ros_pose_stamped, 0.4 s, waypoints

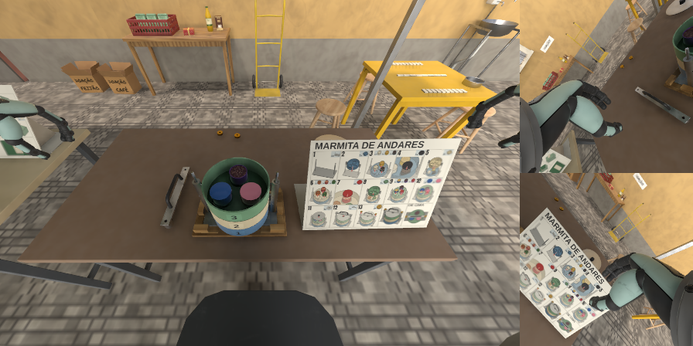R 399 -417 381, -1 0 -100, 99 17 0, 42, tips 13 12 104, 18 67 105, 4 67 106. L 405 409 344, 0 0 -100, -98 17 0, 38, tips 12 -14 104, 17 -65 105, 4 -64 105. Base. Head 0 43. Camera 143 0 576, 63 0 -77, 0 -100 0
right_pose: {position: {x: 0.3992, y: -0.4169, z: 0.3809}, orientation: {x: -0.645, y: -0.765, z: 0.000, w: 0.004}}
right_gripper: {position: 0.0422}
right_thumb: {thumb_x: 0.0126, thumb_y: 0.0120, thumb_z: 0.1044}
right_index: {index_x: 0.0177, index_y: 0.0669, index_z: 0.1051}
right_middle: {middle_x: 0.0036, middle_y: 0.0667, middle_z: 0.1058}
left_pose: {position: {x: 0.4047, y: 0.4086, z: 0.3439}, orientation: {x: -0.643, y: 0.766, z: -0.001, w: 0.001}}
left_gripper: {position: 0.0377}
left_thumb: {thumb_x: 0.0123, thumb_y: -0.0142, thumb_z: 0.1043}
left_index: {index_x: 0.0175, index_y: -0.0648, index_z: 0.1049}
left_middle: {middle_x: 0.0037, middle_y: -0.0642, middle_z: 0.1053}
base: {forward: 0.0000, left: 0.0000, turn_left: 0.000}
head: {pan: 0.000, tilt: 0.750}

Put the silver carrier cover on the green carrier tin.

right_pose: {position: {x: 0.3996, y: -0.4177, z: 0.3806}, orientation: {x: -0.644, y: -0.765, z: 0.000, w: 0.003}}
right_gripper: {position: 0.0423}
right_thumb: {thumb_x: 0.0127, thumb_y: 0.0118, thumb_z: 0.1041}
right_index: {index_x: 0.0177, index_y: 0.0667, index_z: 0.1055}
right_middle: {middle_x: 0.0036, middle_y: 0.0666, middle_z: 0.1058}
left_pose: {position: {x: 0.4051, y: 0.4079, z: 0.3441}, orientation: {x: -0.643, y: 0.766, z: -0.001, w: 0.001}}
left_gripper: {position: 0.0375}
left_thumb: {thumb_x: 0.0126, thumb_y: -0.0147, thumb_z: 0.1043}
left_index: {index_x: 0.0175, index_y: -0.0649, index_z: 0.1047}
left_middle: {middle_x: 0.0037, middle_y: -0.0641, middle_z: 0.1054}
base: {forward: 0.0828, left: -0.0587, turn_left: 0.001}
